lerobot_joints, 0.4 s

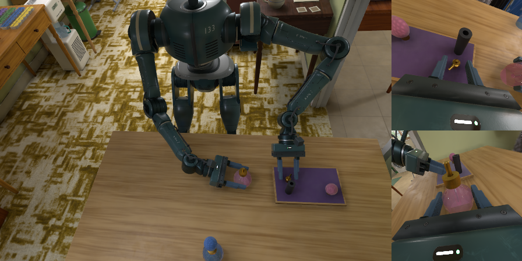R joints 44 -6 -45 47 -76 45 -85, 555 182 41, 16 97 -21, 99 -16 0, 66. L joints 74 69 -104 108 13 -39 -94, 544 344 37, 79 1 -61, 2 -100 1, 44. Torso joints 364. Base. Camera 1007 136 956, -59 -13 -80, -7 99 -11
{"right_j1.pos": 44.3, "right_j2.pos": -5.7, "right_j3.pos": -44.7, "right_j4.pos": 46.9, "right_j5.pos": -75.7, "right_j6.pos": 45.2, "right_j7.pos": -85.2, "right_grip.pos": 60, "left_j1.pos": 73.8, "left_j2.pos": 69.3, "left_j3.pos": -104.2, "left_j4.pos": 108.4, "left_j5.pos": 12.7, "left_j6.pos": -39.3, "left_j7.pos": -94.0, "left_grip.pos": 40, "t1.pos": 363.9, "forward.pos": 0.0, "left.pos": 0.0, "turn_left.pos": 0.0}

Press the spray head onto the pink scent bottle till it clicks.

{"right_j1.pos": 44.2, "right_j2.pos": -5.8, "right_j3.pos": -44.4, "right_j4.pos": 46.6, "right_j5.pos": -75.4, "right_j6.pos": 45.3, "right_j7.pos": -85.8, "right_grip.pos": 51, "left_j1.pos": 72.8, "left_j2.pos": 68.5, "left_j3.pos": -104.1, "left_j4.pos": 106.9, "left_j5.pos": 11.5, "left_j6.pos": -38.3, "left_j7.pos": -93.1, "left_grip.pos": 40, "t1.pos": 363.9, "forward.pos": -0.1, "left.pos": 0.2, "turn_left.pos": 0.0}
